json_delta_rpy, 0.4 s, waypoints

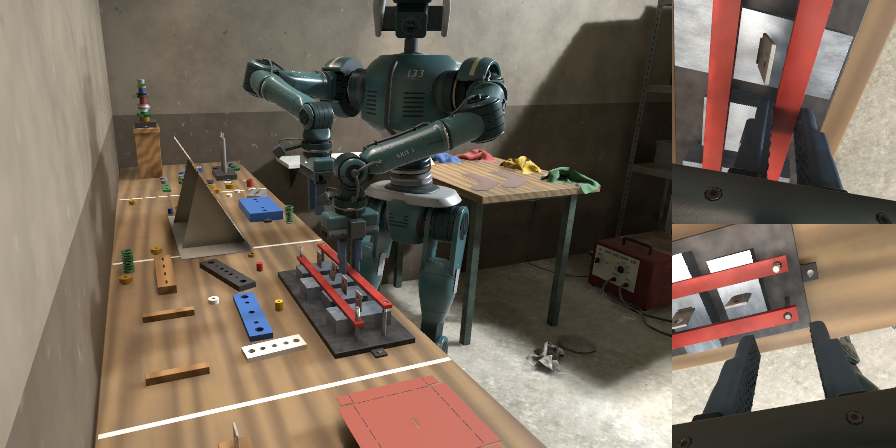R 479 -8 1024, 1 0 -100, -59 -81 0, 40. L 562 136 934, 0 1 -100, -82 58 0, 18. Base. Camera 1417 662 1344, -80 -52 -30, -55 83 1

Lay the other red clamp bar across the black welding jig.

{"right": {"position": {"x": -0.2, "y": 0.1, "z": 0.3}}, "left": {"position": {"x": 0.0, "y": -0.3, "z": -12.0}, "rotation": {"roll": 0.0, "pitch": -0.1, "yaw": 0.0}, "grip": 0.00}, "base": {"forward": -0.1, "left": -0.2, "turn_left": 0.0}}
